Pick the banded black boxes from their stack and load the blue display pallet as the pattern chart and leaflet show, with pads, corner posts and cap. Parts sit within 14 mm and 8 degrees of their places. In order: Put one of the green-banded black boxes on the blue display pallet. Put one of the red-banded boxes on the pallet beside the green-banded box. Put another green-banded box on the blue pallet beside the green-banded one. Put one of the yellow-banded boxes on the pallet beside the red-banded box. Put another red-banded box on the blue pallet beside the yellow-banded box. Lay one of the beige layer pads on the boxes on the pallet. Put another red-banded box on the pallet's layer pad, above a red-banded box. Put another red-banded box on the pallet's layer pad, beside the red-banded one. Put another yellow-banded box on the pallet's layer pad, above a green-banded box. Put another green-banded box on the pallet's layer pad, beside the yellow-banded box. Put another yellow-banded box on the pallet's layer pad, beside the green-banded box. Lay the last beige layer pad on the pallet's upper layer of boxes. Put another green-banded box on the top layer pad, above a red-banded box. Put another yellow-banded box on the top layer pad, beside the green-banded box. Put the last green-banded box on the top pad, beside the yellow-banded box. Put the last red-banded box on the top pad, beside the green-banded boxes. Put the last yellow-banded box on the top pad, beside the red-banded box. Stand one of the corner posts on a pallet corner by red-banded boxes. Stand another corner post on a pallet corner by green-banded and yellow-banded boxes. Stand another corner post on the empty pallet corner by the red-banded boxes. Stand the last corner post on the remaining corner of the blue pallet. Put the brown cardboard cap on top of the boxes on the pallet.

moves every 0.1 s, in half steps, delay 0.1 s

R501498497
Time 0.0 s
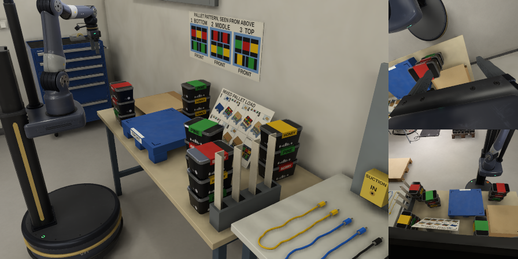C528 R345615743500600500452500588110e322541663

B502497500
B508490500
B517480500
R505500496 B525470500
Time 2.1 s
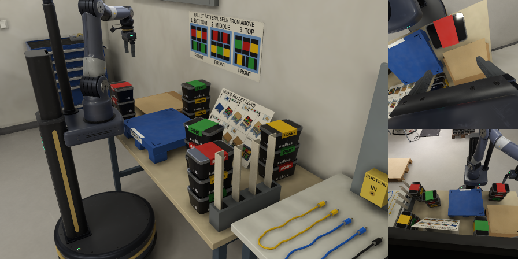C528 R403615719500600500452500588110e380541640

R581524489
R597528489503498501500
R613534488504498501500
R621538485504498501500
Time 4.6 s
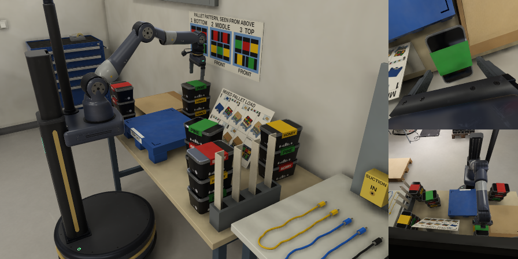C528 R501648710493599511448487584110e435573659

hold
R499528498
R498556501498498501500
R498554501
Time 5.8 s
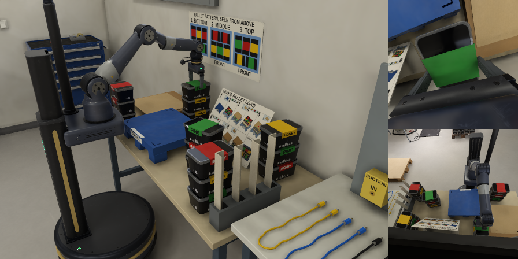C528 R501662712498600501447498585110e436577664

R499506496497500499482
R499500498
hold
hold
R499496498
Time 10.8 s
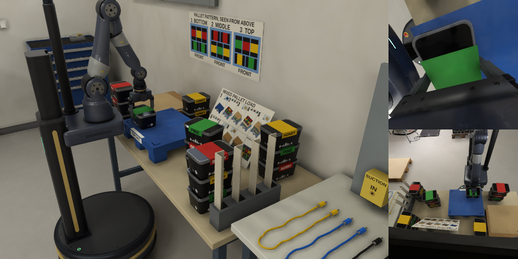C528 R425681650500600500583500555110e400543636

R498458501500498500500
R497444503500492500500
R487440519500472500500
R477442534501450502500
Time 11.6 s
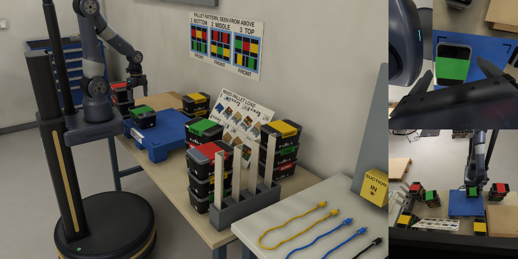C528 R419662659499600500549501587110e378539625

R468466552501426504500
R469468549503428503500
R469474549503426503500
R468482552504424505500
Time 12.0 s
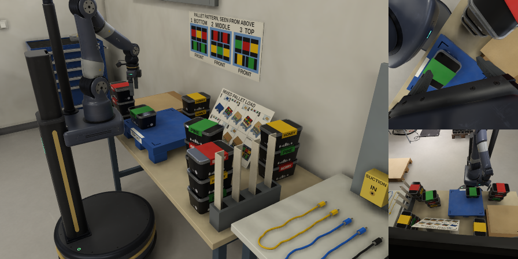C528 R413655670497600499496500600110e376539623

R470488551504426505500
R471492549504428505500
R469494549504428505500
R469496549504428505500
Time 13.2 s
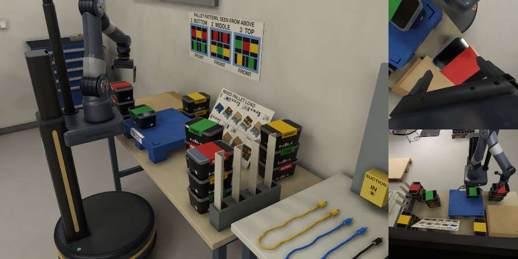C528 R392651703491599496402490486110e380541641

R483500526503458503500
R491500518503474501500
R494498508503486501500
hold
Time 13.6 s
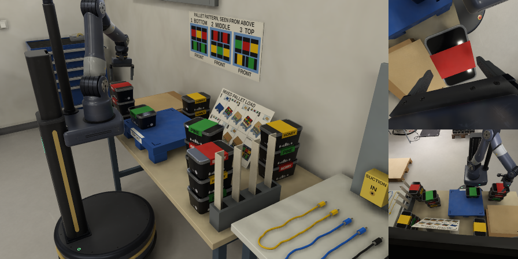C528 R388651710490599494412488454110e380542646

hold
R501500497
hold
hold
R501518496
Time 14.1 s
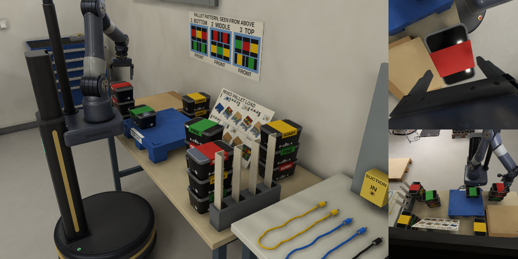C528 R388651710490599494413488453110e380542646

R498534494498498501500
R498536494
R499528496500500500500
R496516495
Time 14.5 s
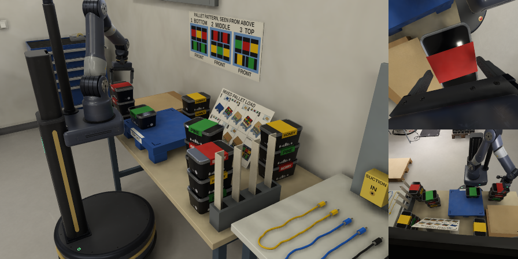C528 R388658709489599493413487452110e381544650

R492508494502500499500
R494508495504500492500
R497514497507500487500
R499518498508500487500
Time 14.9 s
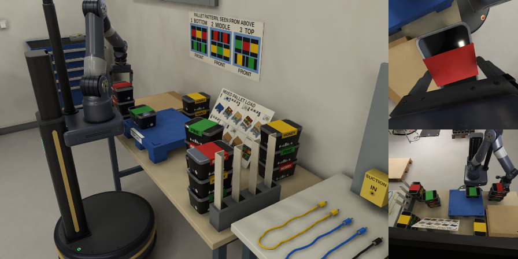C528 R387660709493600495413492452110e380544651

R499520498507500489500
R501514497504500492500
R501506497501500497482
hold
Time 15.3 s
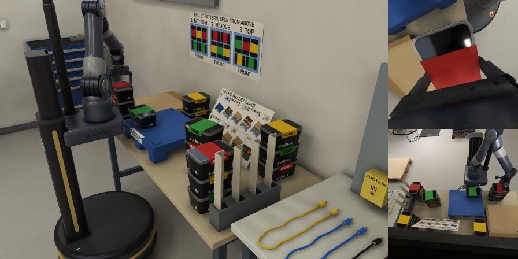C528 R387664709500600499412500452110e379544651

hold
hold
R499494498
R501472497
R510448497500506500500
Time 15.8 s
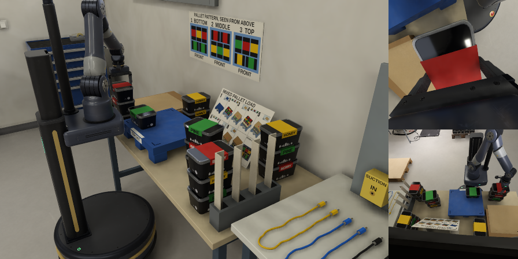C528 R387663709500600499412500452109e379544651

R542448487502524499500
R579460477502544499500
R608482477500560500500
R622500483500568500500
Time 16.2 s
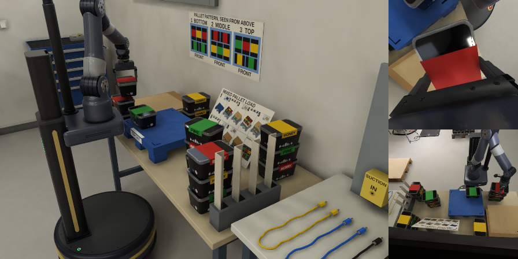C528 R398654706500600500404500473109e380542643

R629512483500572500500
R628514481499570498500
R626520473499570498500
R618528463500570500500
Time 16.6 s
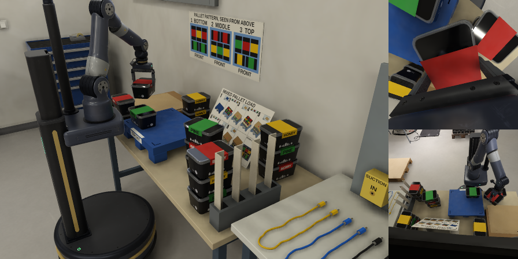C528 R426658702500600500403500526109e390544647

R608538443500570500500
R590542426499564498500
R568540416499554498500
R546534421500544500500
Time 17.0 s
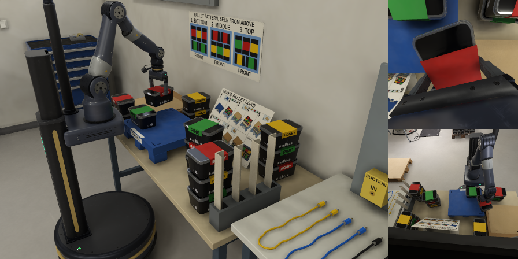C528 R445666692500600500424500565109e402548649

R528524437500532500500
R517516455500522500500
R507506475
hold
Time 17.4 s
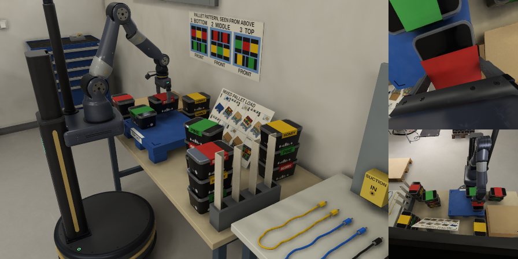C528 R453673678499600500444500583109e409549646

hold
hold
hold
R498510494
R495524491499502498500
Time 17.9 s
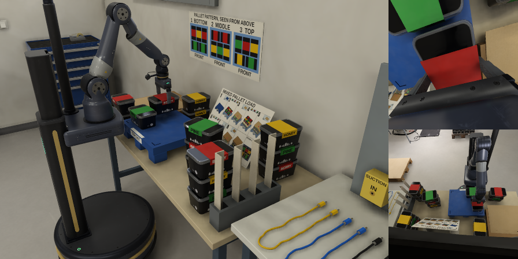C528 R453673677500600500444500583109e409549646

R491532490
R492528494
R492522496
R494514495
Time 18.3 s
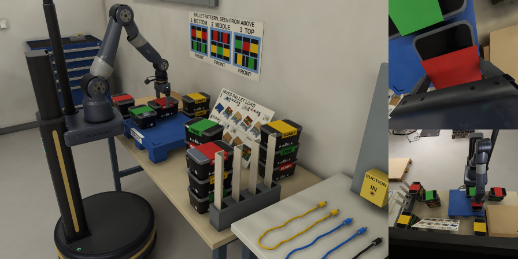C528 R452680676500600500445500584109e412551648

R496504495
R499500496
hold
hold
R499504498500500500510
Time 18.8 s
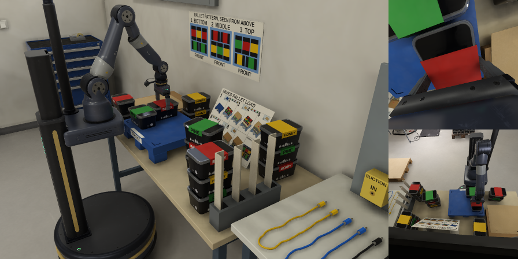C528 R451682676500600500445500584109e413552649

hold
R499496498
R499482498
R499466498
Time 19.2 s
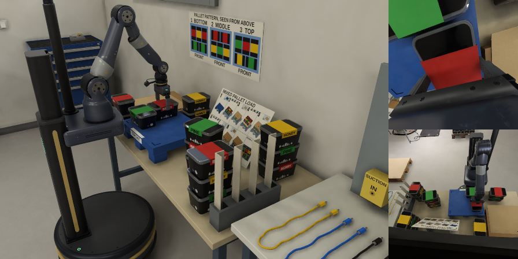C528 R451681676500600500445500584110e413552649

R499452498
R508442479500506500500
R522442449500518500500
R536452420503528501500
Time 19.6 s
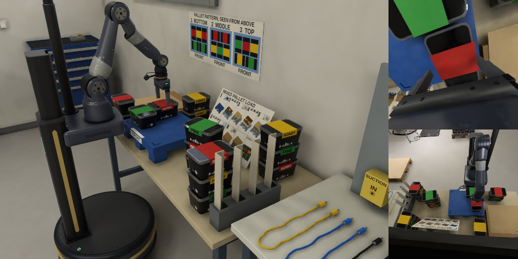C528 R453671673500600500448500585110e408548644

R545466402503534501500
R549476395502536499500
R551476390502538499500
R551478390502538499500
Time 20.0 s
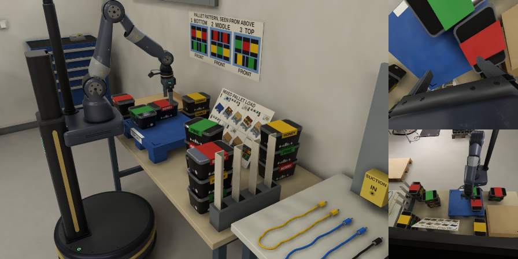C528 R463664652500600502472498596110e406545633

R550478392502536499500
R550480392502536499500
R551478388502538499500
R551478390502536499500
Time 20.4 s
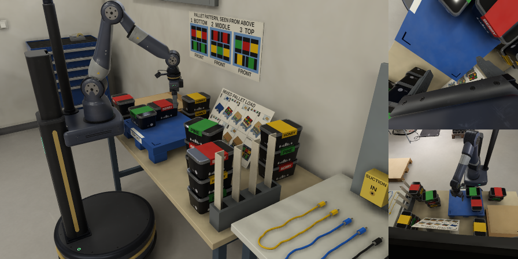C528 R473659631501600505496495600110e408545624

R552478392502536499500
R552480392502536499500
R550480392502536499500
R550482392502536499500
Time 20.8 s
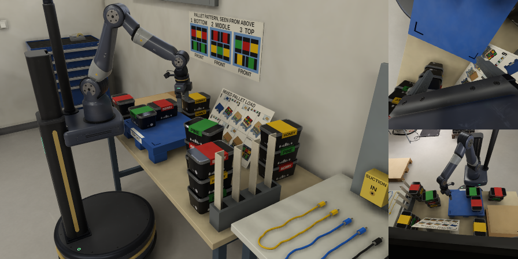C528 R485654605503600507526493596110e414548615

R551484390502538499500
R552488392502536499500
R553494393501536497500
R548498399501532497500
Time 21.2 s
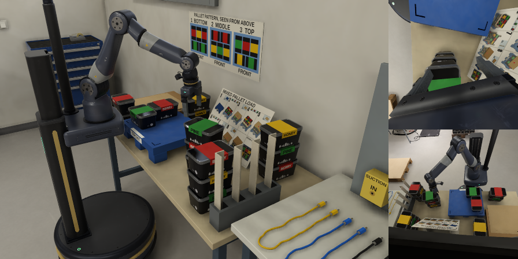C528 R497651581505600508552491585110e422554605

R542498412501528497500
R532498429501522497500
R522500449501516497500
R514500471499510498500
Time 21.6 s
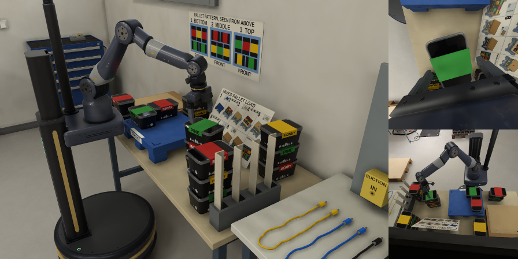C528 R505651565507599509566489574110e430562595

R505500488
R499498498500502500500
hold
hold
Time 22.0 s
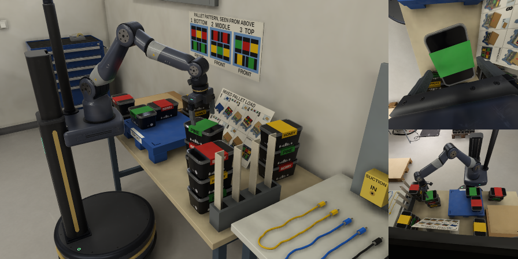C528 R507651560508599509570488571110e431565592

R499516503
R497534503
R497538503
R499528503
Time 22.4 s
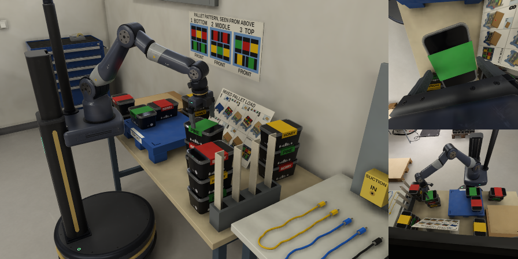C528 R507656561508599509570488571110e432566592

R504516505
R506508506
R504508505495500504500
R501512502488500510500
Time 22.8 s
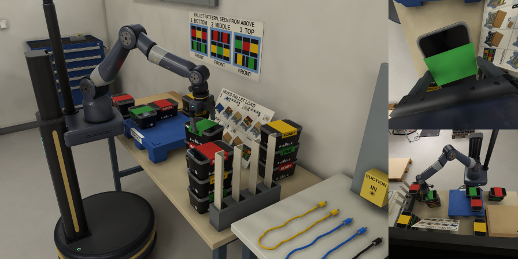C528 R508660562508599508570489571110e434567592

R499518503487500512500
R498520501490500509500
R498514501
R497506499498500501482
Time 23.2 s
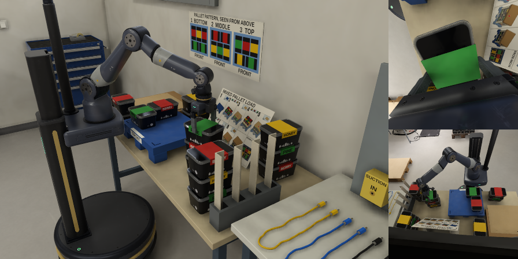C528 R508663562500600500570500571110e437570593

hold
R498498501
hold
R498494501
R497474503
R490450507500502500500
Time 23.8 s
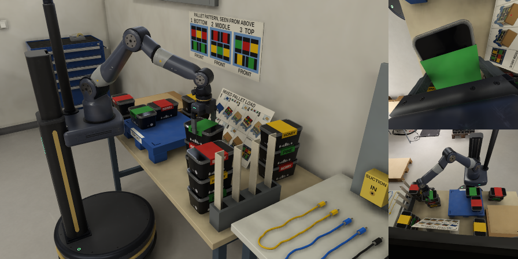C528 R508664562500600500570500571109e437570594

R467444529500504500500
R441454552500506500500
R418476572500508500500
R407496579500508500500
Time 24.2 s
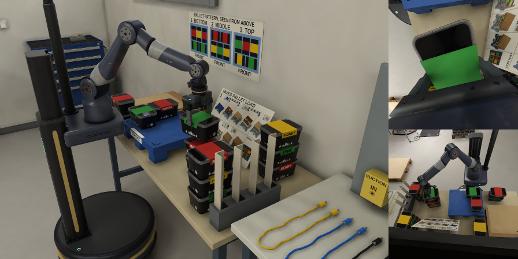C528 R501655568500600500572500569109e430561598

R403508585501510502500
R406508582501510502500
R408514581500508500500
R406522582500508500500
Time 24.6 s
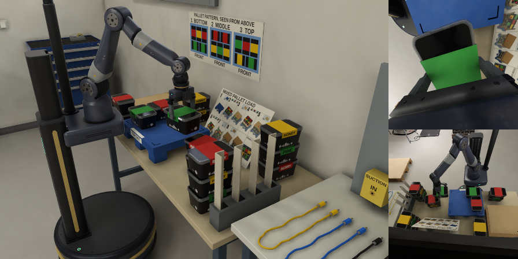C528 R481657585500600500577500564109e415549608

R411534578501510502500
R418544572503508501500
R427544563503506501500
R436538556501506502500
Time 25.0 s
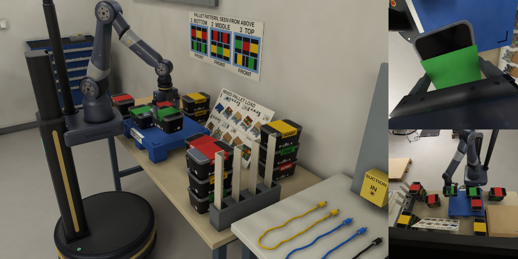C528 R462665602500600499581500559109e405544615

R452528542500506500500
R467518527500504500500
R483506514
R495498504
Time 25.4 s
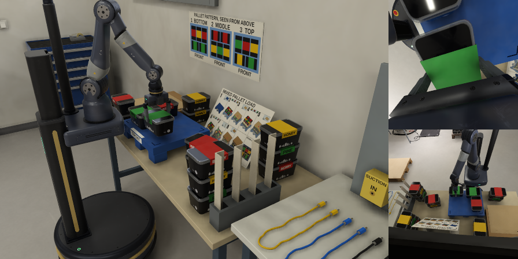C528 R451672611500600499583500555109e403544618

hold
hold
R497508503
R494522508
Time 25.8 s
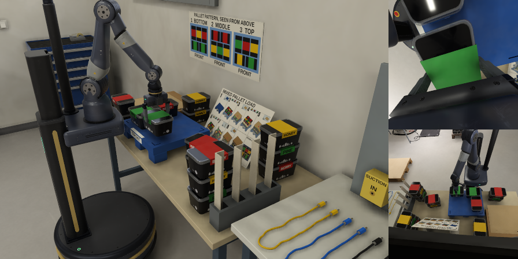C528 R450673612500600500583500555109e403544618

R495528510
R496528508
R495524506
R495516504
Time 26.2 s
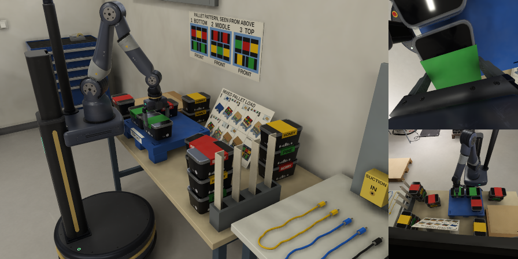C528 R449680614500600499583500555109e409546618

hold
R498500501
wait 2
R498504501500500500510
hold
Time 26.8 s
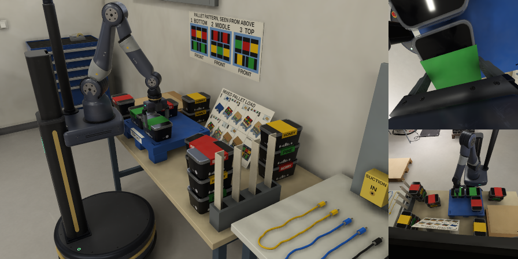C528 R449681614500600500583500555109e411547618

R500496500
R500482500
R500466500
R501450502500498500500
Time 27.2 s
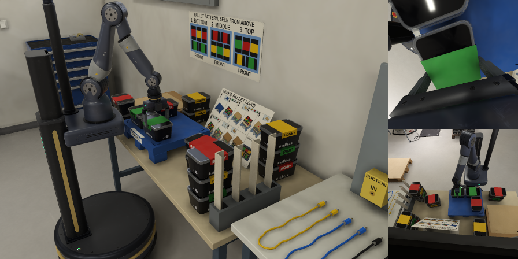C528 R449680614500600500583500555110e410546618

R512448524503490501500
R531460558503474501500
R548478586502462499500
R557492602502454499500
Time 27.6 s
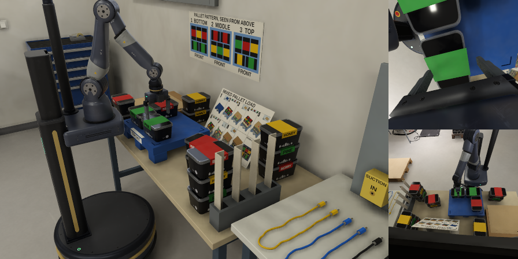C528 R451671618500600501580500560110e402543621

R561500609504450501500
R562504611504450501500
R561504615506448498500
R561504613506448498500
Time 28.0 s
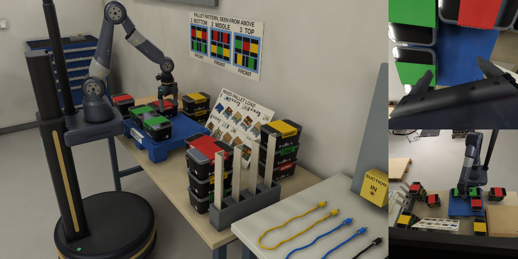C528 R465669643499600502551499586110e411547630

R562504613506448500500
R562504613506448500500
R562504613506448498500
R560504611506450498500
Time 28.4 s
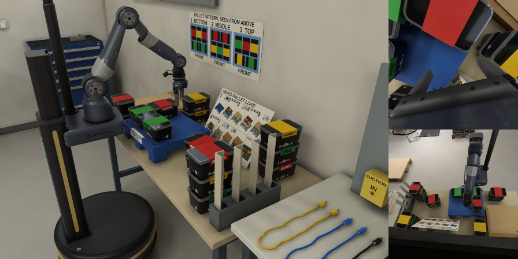C528 R478670668498600505514495599110e422554641

R559504609508448500500
R562504611508448500500
R557504602506452498500
R549504589506456498500
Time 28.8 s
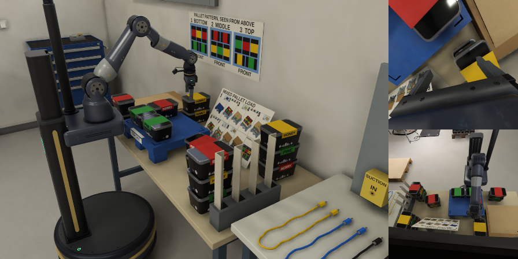C528 R491671692495600508475491596110e432566653

R537502570506464498500
R529500552504474499500
R516498533504484499500
hold
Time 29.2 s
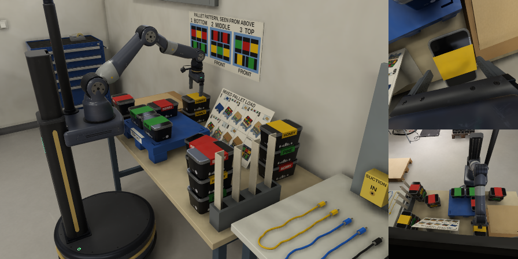C528 R500672709493599509450489586110e438579662

hold
R501498497
hold
hold
